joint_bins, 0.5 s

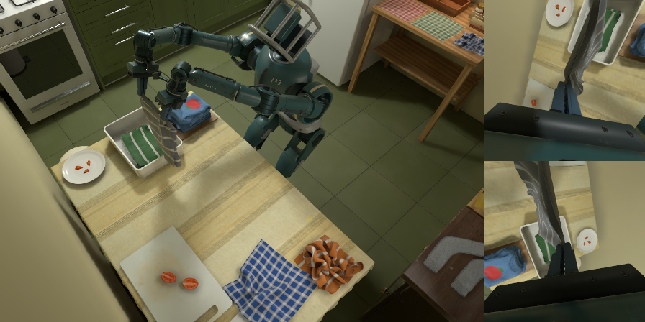R joints 110 32 -75 66 90 -95 -58, 605 -196 1180, 39 18 -90, 92 4 40, 4. L joints 124 0 -102 51 109 -81 -32, 594 -29 1181, 42 -13 -90, -90 -17 -40, 3. Torso joints 346. Base. Camera 904 874 2180, -35 -46 -82, -81 59 1

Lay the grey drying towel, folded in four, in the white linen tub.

128 127 128 128 128 128 129 9 128 129 128 130 128 128 128 8 128 145 64 124
